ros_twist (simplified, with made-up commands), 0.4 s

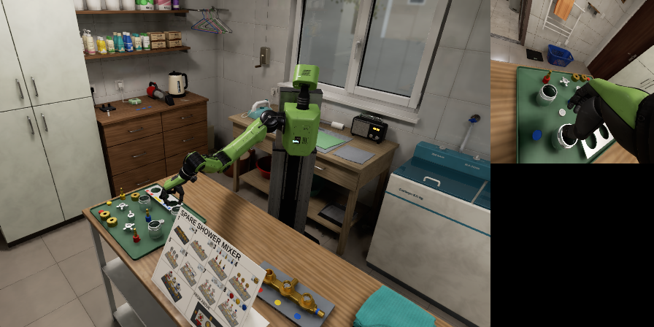R 530 -574 949, -1 0 -100, 11 -99 0, 34, tips 15 22 124, 24 71 126, 6 71 125, -10 40 66. Base. Camera 1674 -209 1775, -88 -4 -47, -7 100 3

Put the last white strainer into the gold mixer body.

twist: {linear: {x: 0.003, y: -0.122, z: 0.000}, angular: {x: 0.00, y: 0.00, z: -0.02}}
gripper: {position: 0.034}
thumb: {thumb_x: 0.000, thumb_y: 0.000, thumb_z: 0.000}
index: {index_x: 0.000, index_y: 0.000, index_z: 0.000}
middle: {middle_x: 0.000, middle_y: 0.000, middle_z: 0.000}
ring: {ring_x: 0.000, ring_y: 0.000, ring_z: 0.000}
cmd_vel: {linear: {x: 0.000, y: 0.000}, angular: {z: 0.000}}
